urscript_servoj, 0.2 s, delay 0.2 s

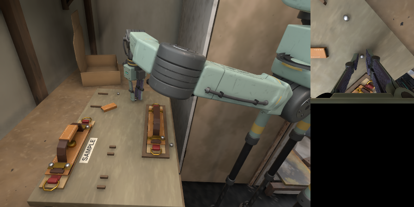R joints -10 105 92 99 75 85 -28, 622 -331 46, 0 0 -100, -87 -50 1, 20. Torso joints 617. Base. Camera 684 340 436, -19 -82 -53, -98 19 6
servoj([-0.1820, 1.8399, 1.6069, 1.7260, 1.3067, 1.4907, -0.4813])
rq_move(212)
set_torso([0.617])
set_base([0.000, 0.000, 0.0000])

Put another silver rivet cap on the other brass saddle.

servoj([-0.1830, 1.8375, 1.6095, 1.7276, 1.3097, 1.4877, -0.4810])
rq_move(254)
set_base([0.000, 0.000, 0.0001])
